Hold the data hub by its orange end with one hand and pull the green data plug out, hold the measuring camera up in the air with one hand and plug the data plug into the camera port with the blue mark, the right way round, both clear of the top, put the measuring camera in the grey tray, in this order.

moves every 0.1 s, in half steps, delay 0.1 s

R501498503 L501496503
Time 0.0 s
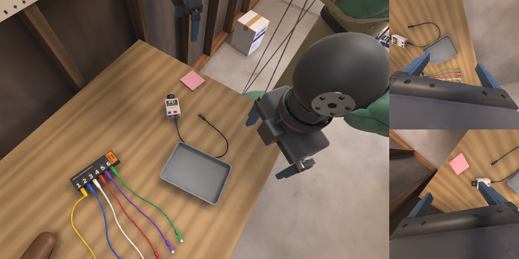C563 R502613398500600500538500408110e501603516 L543596289500600500538500408110e663538249

R499498497500504500500 L494502504502494501500
R494502490499512502500e491490487 L481510502505488504500
R485508475497526501500e482474483 L461524499510474507500
R476514462496538503500e473458478 L442538497514462509460
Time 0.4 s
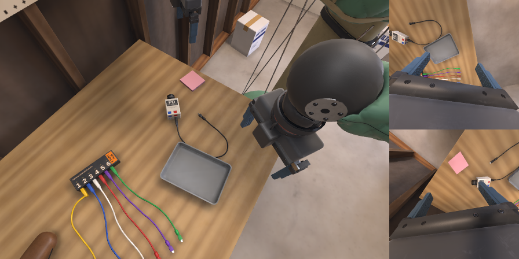C563 R501614396499600500533500406110e500602515 L540598289498600503544503410110e662539249

R468520447495548502500e468448469 L420554496520448509460
R499496502500500500500 L508492502498504499460
L542468504489526495460
L531470506494516499460
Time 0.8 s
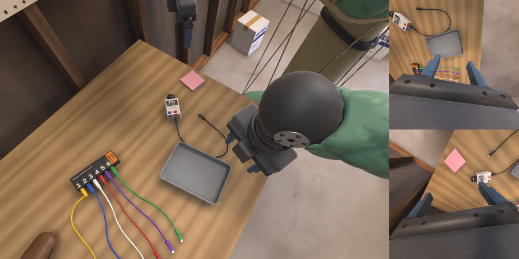C563 R499615393500600500524500403110e498599514 L535601287496600506554508416053e657542249

R504496506 L504498506500500500470
hold
L502496505
Re507516486
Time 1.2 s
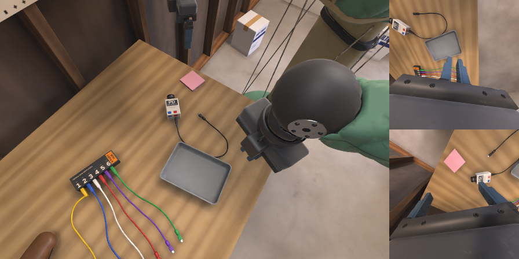C563 R499615393500600500524500403110e498599513 L536601288496600506553507416012e660540249

Re513528482
Re517532479
R499498502
L499498502
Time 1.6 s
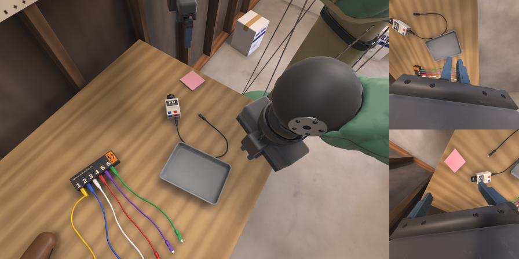C563 R499615393500600500524500403110e501603512 L536600288496600506553507415012e659540249

hold
hold
R503498495497506501500e494494488 L495500502502496501500
R501500485497512501500e490488484 L486506502504490502500
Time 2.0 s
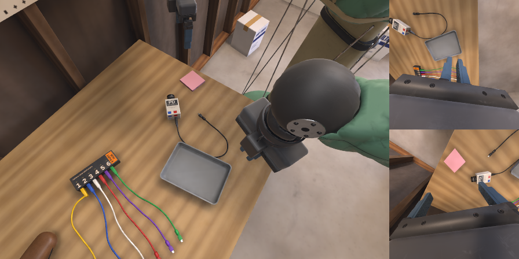C563 R499615393500600500524500403110e501604512 L535601288496600506553507416012e659540249

R499500469496522500500e485480475 L473516501507482503500
R498502457493532501500e483474470 L462522500509476504500
R496504447490536502500e477464469 L457528497513472506500
R494504446489538499500e472456469 L454528498512470508500
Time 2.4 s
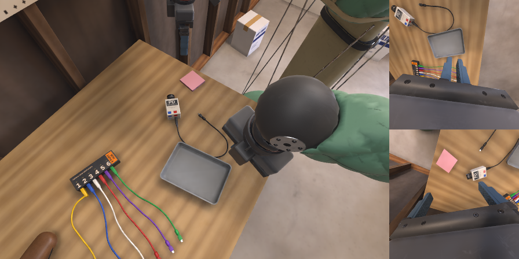C563 R499616385498600496505496400110e498600508 L529605287493599511564513425012e656542249

R494502446489540499500e471450468 L453530497513468506500
R499500502500502500500 L515486505496508498500
hold
L526478506
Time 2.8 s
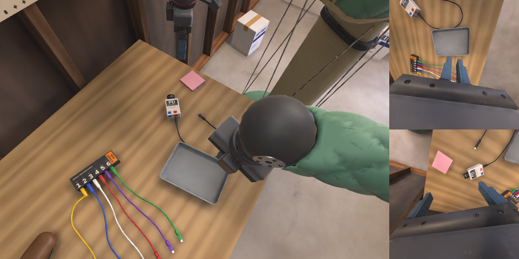C563 R498617382498600495500495400110e497598507 L526607287491599513569516429012e653544249

R502498505
L501498503
hold
R496498498498502499500
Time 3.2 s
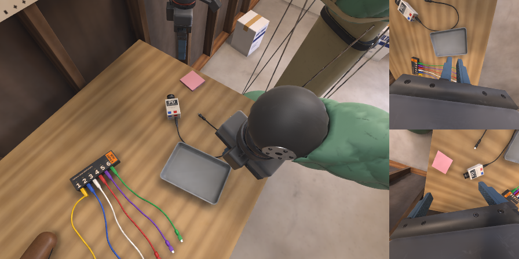C563 R499617383498600495500495400110e497598507 L527607287491599513568515428012e655543249

R490500489497510501500
R479502475496518500500
R468504460494528499500
R456506448492536498500
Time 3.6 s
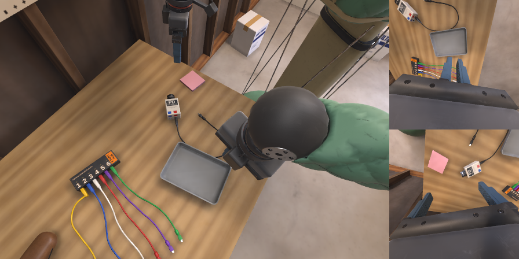C563 R495618379498600493491493401110e497598505 L527607287491599513568515428012e655543249

R449510439490544498500
R443512429489552499500e502504435 L501496503
R435514423487558498500e504502427
R429516416487564498500e507504419
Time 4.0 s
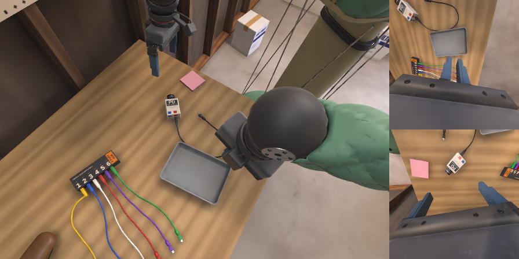C563 R484621365496599488458487410110e498600494 L527607287491599513568515428012e655543249

R427522415486568496500e512508413
R426526410485572495500e516506406
R426530412485574495500e519504403
R429534416487576494500e522502402
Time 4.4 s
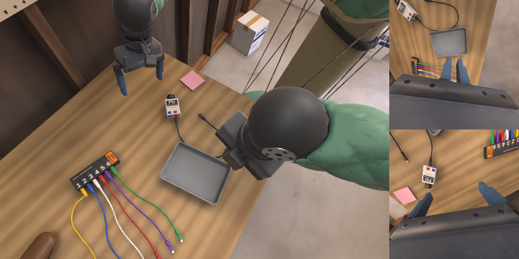C563 R468626346493598482420484442110e500601479 L527607287491599513568515428012e655543249

R432538419487578494500e525500399
R441542423487574494500e527498400
R448546427488574492500
R454548434488572492500
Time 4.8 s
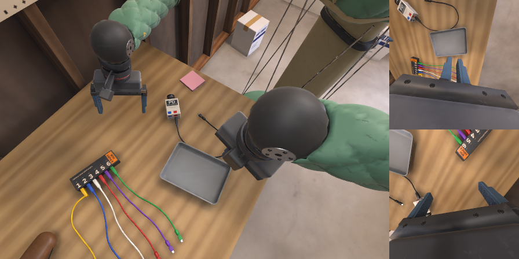C563 R454636329488597479401486493110e504602461 L527607287491599513568515428012e655543249

R464548441490568493500
R473550450489564495500
R481548456491558496500
R488546465494552495500
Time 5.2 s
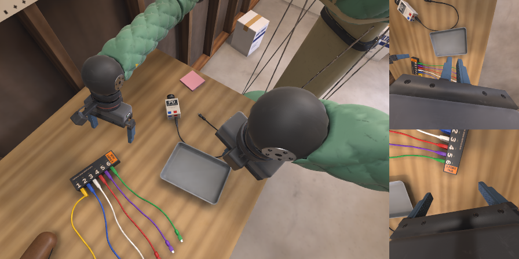C563 R447647317484597480409494540110e511602444 L527607287491599513568515428012e655543249

R495542469495546496500
R498538477495540497500
R502530481496532498500
R502522487496524498500
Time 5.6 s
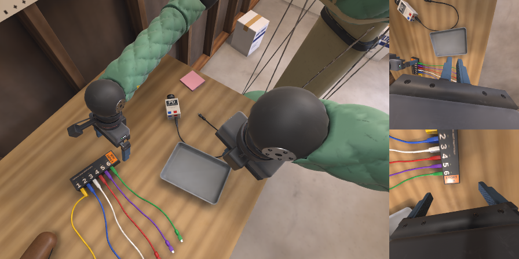C563 R445656310482597482426498567110e516601433 L527607287491599513568515428012e655543249

R504514491498516499500
R503508499498510499500
hold
R501496503500502500500
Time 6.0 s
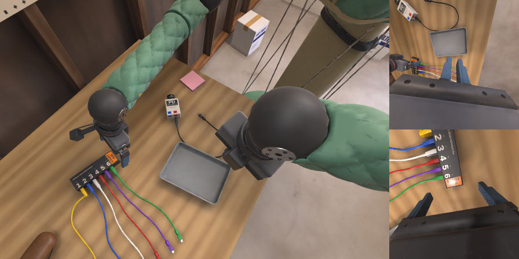C563 R446660308481597483433500574110e519600429 L527607287491599513568515428012e655543249

hold
hold
R503498504499500502460 L490504502502494501500
R501500503499500502460e503476475 L478512500506486501500
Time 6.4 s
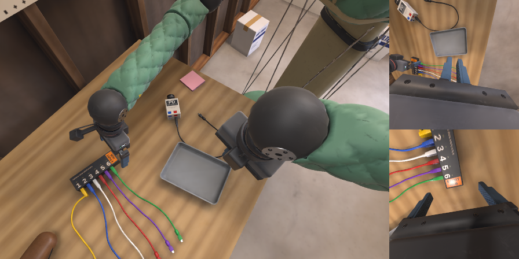C563 R446660308481597483433500575110e519600429 L527607287491599513568516428012e655543249

R500504504500500500460e500470471 L460526501512474503500
R498506504498500499469e498470471 L442536497518462504500
R499512502e505474467 L426548498524454505500
R497516501e508474464 L416554496527448504500
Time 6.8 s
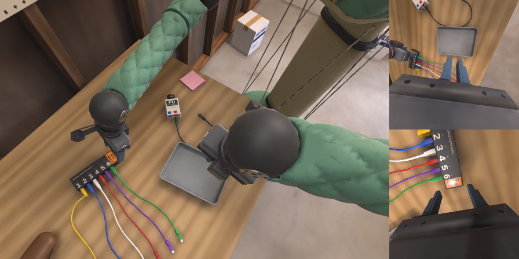C563 R445662308481597483433500575062e518599429 L517613286486597521581523446012e650546250

R500518500e510472460 L411556496530444503500
R499518502e509472458 L412556494530444503500
R497518501 L410556493533444500500
R497518501 L410556495536446499500
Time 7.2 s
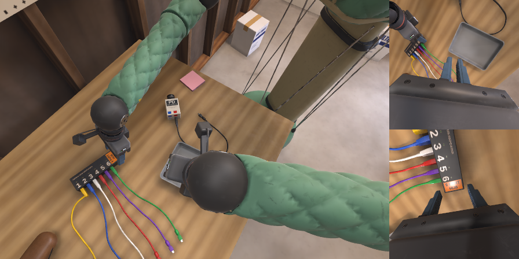C563 R444667307481597483433500575062e517597428 L499626285474591533594531487012e639554252

R500514500 L410556495537448497500
R499510502 L410554493537450496500
R501504503 L410554495538450494500
R503498504500500500460 L411554496539452492500e411566549
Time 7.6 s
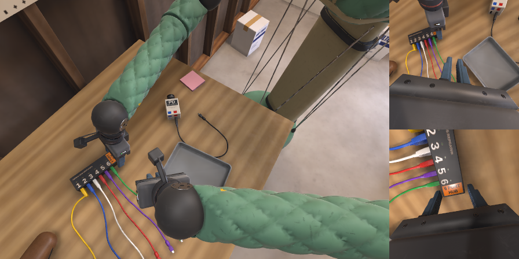C563 R443671306481597482433500575062e518596426 L479639283463581545592525530012e627566257

R503494504500500500460 L414554499539456492500e408564554
R502494505500500500460 L417554503537460491500
R505494504500500500460 L428554512529470494500
R505494504500500500490 L436552523520478496500
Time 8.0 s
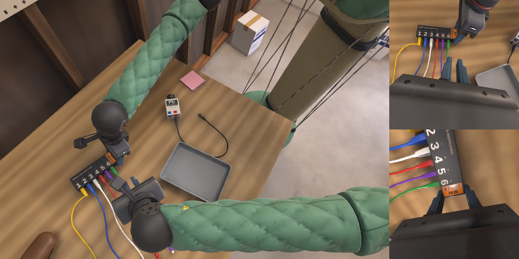C563 R443671306481597483433500575048e519596425 L462651282454570554580506560012e612577266

R505494504500500500490 L450548532512488499500
R503494504500500500490 L461542537504494500500
L470536535
L477528529
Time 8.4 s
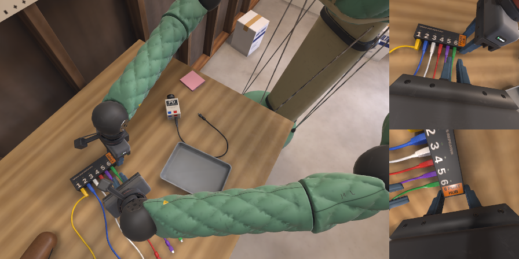C563 R444671306480597483433500575048e519596425 L451661288451567556575500566012e601585275

L485520522
L491512515
L496502509
hold
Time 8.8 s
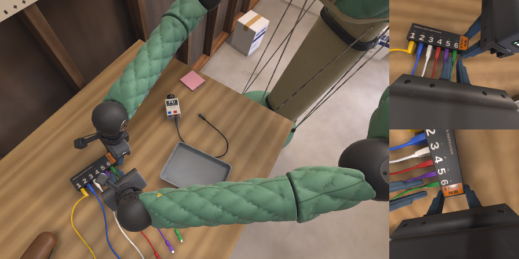C563 R444671306480597483433500575048e519596425 L448666292451567556575500566012e596588279

hold
L498498504
L494500508
L491504514
R502494505 L491508515
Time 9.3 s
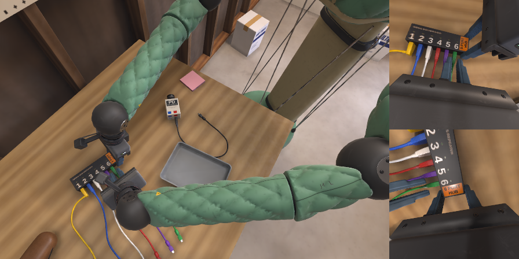C563 R444671306480597483433500575048e519596425 L447667293451567556575500566012e595589280

L490512517
L491510515
L494506513
L496502509
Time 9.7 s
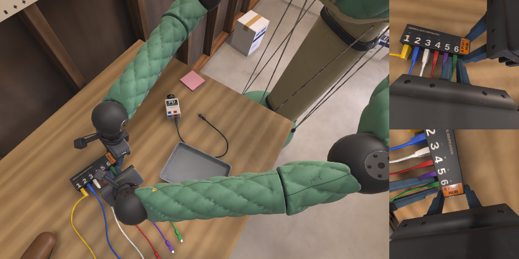C563 R443671306481597483433500574048e519596425 L445670295451567556575500566012e592590283

R505494504 L499500506500498500500
hold
L501496503
L500494504500500500488
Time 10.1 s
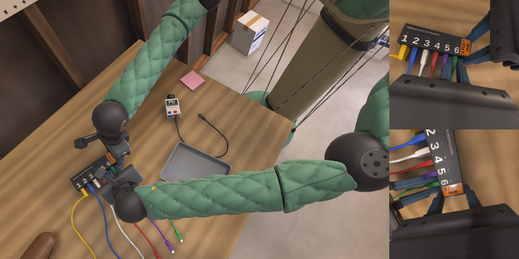C563 R444671306480597483434500575048e519596425 L444671296450567555574500567012e592591284

hold
hold
L501496503
hold
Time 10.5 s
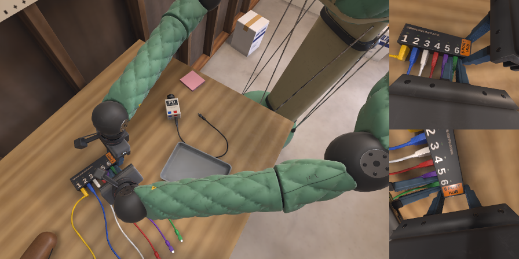C563 R444671306480597483433500575048e519596425 L444671296450567556574500567009e592591284

hold
L504496502
L505496498
L510494494498500499500
L514494489
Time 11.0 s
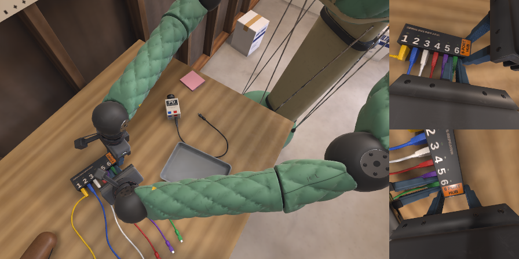C563 R444671306481597483433500575048e519596425 L444671296450567556574500567009e592591284

L518492484
L524488478498500499500
L533476473
R491496514501504503523 L541462469
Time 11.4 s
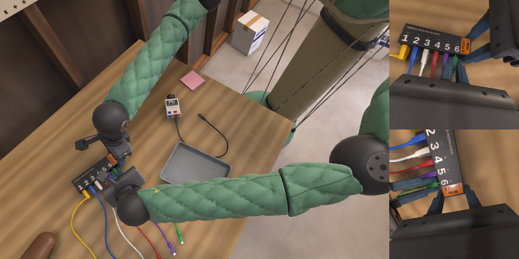C563 R445671305482597482432501574048e519596425 L447670293451567555574500567009e594591282

L550446477
L557440487502500501500
L573442495502496501500
R502494505 L584450504500494500500e574476455
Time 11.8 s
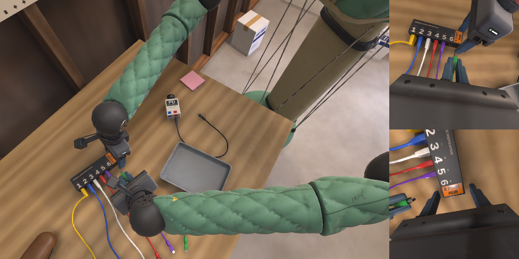C563 R444671306480597483433500575071e519596425 L458660289450567555574500567009e606586273

R503484504 L594460511500494500500e584474458
R504468506 L598462517500492500500e584476462
R508444511498496499500 L600468518500492500500e583478469
R517430521498488499500 L602468519500492500500e584474471
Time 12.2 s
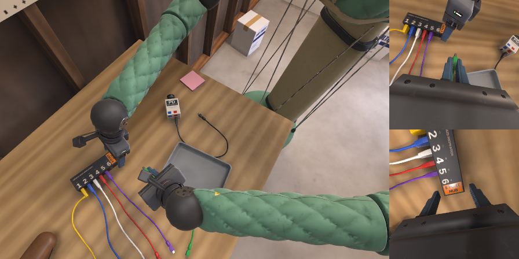C563 R444667307480597483433500575071e518596426 L477652291447567551570500572009e626578262

R539432538496474498500 L595470518502494501500e575476478
R564448561496460498500 L587474517502494501500e568476481
R584470580494448499500 L562480514501496498500e542490491
R596484587492440498500 L538486509501498498500
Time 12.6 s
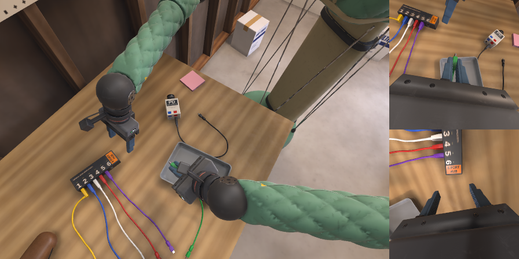C563 R454655316485596477419501559071e511601444 L496647293444567549566501575009e646570255

R601492594491436500500 L517492506
R603492595488434501500e496544620
R604492593488436501500e503538614
R602494593486440502500
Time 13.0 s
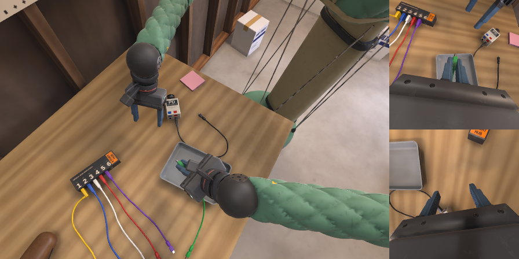C563 R474653334496594465402502517071e508612472 L499646294444567549565500576009e651569254

R585502582488450503500 L502496501
R564514570490460502500
R538518547493476501500
R518520526496488498500
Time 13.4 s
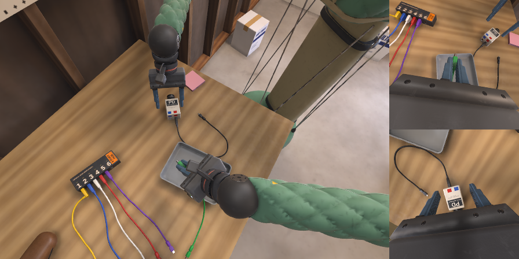C563 R490654349506591459401500485071e510617495 L500646294444567549566500576009e651569254

R505512513
hold
hold
hold
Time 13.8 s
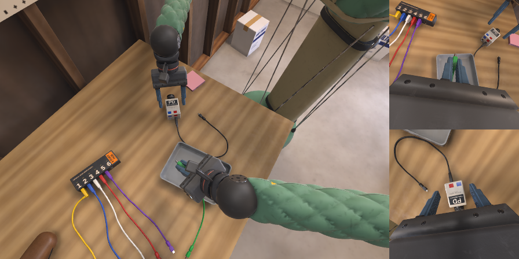C563 R491657352508590458402500482071e511618499 L499646294444567549566500576009e650569254

L503494504
hold
L502494505
R503494504 L502492505
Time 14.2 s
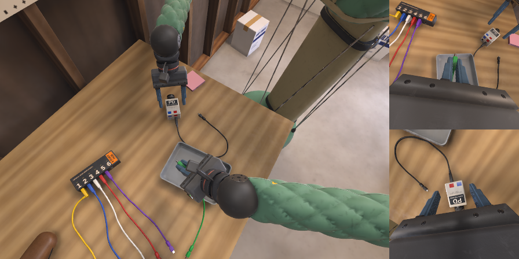C563 R491656352508590458402500482071e511618499 L500646294444567549565500576009e651569254

hold
L503494504
hold
hold
R500508504
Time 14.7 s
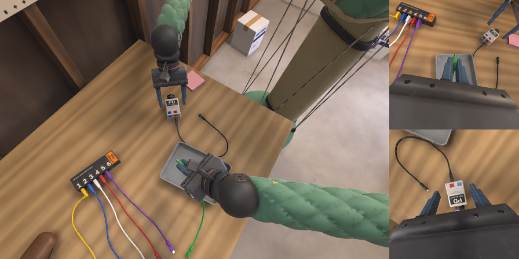C563 R491656352508590458402500482071e511618499 L500645294444567549565500576009e651568254

R500520504
R499538506
R499548506501500503500
R501552507
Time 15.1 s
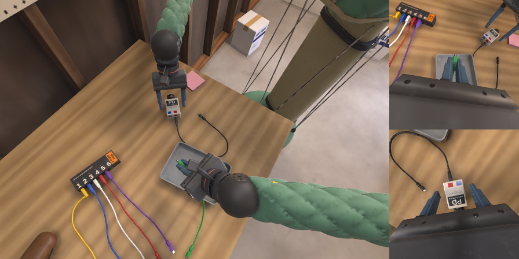C563 R491662352508591458402500482071e512620499 L500645294444567549565500576009e651568254

R500544504
R500530504
R501516503500500500460
R501506503500500500460
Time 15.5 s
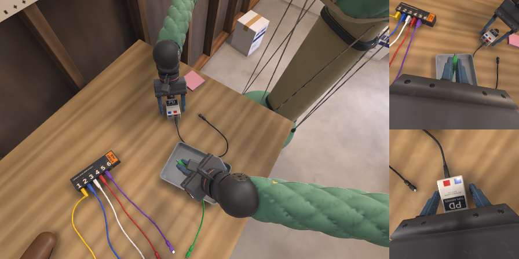C563 R491671353507591459402499482071e514622500 L500645294444567549565500576009e651568254

R501500503500500500460
R501496503500500500460
R501494503498500499490
R502486501498498499490
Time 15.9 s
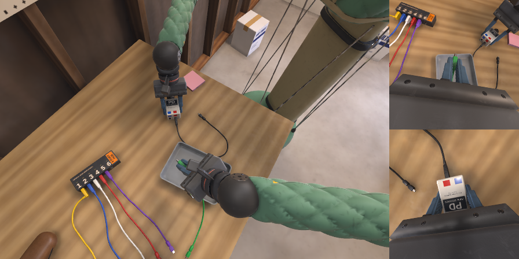C563 R490671353507591459402500482050e514622499 L500645294444567549565500576009e651568254

R501472498500498500490
R500452491500496500500
R498436486500492500500e484482468
R495426473499484502500
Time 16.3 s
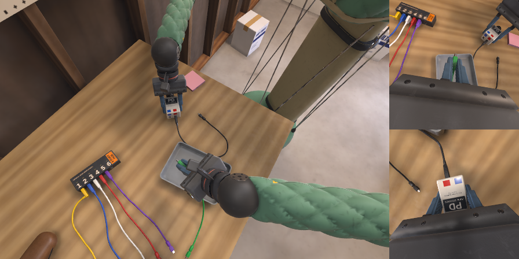C563 R490665351509591459402500480050e513621499 L500645294444567549565500576009e651568254

R495428460500476500500
R490440442500468500500
R488452428500460500500
R487464414500454500500
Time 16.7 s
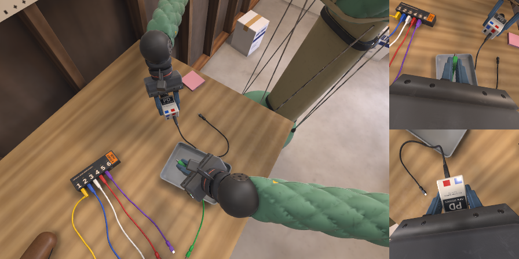C563 R489653341516591461408500461050e507614489 L500645294444567549565500576009e651568254

R487472410498450499500
R492476410497452501500
R498478415499460502500
R508482426499472502500
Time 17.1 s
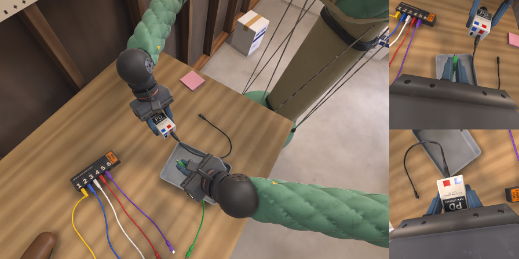C563 R486648322529590469427500432050e504604465 L500646294444567549565500576009e651568254

R517486440500480500500e525476401
R521492457499490502500
R523494469
R517494482
